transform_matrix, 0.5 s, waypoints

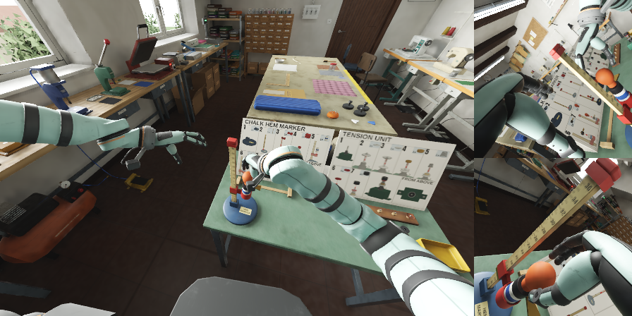R 444 25 256, 10 14 -99, 86 49 16, 51, tips 13 7 104, 17 71 105, 4 71 105. L 450 212 327, 24 -38 -89, -47 76 -45, 81, tips 13 10 103, 18 -89 104, 3 -89 105. Base. Camera 100 13 666, 71 11 -70, 14 -99 -1
right matrix: -0.501 0.859 0.103 0.444 0.863 0.487 0.138 0.025 0.068 0.158 -0.985 0.256; gripper: 0.051; thumb: 0.013 0.007 0.104; index: 0.017 0.071 0.105; middle: 0.004 0.071 0.105
left matrix: -0.848 -0.472 0.241 0.450 -0.530 0.756 -0.383 0.212 -0.001 -0.453 -0.892 0.327; gripper: 0.081; thumb: 0.013 0.010 0.103; index: 0.018 -0.089 0.104; middle: 0.003 -0.089 0.105
base: 0.000 0.000 0.000

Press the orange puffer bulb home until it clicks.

right matrix: -0.517 0.856 0.009 0.448 0.850 0.512 0.126 0.025 0.103 0.073 -0.992 0.274; index: 0.018 0.071 0.105
left matrix: -0.848 -0.472 0.241 0.450 -0.530 0.756 -0.384 0.213 -0.001 -0.453 -0.891 0.327
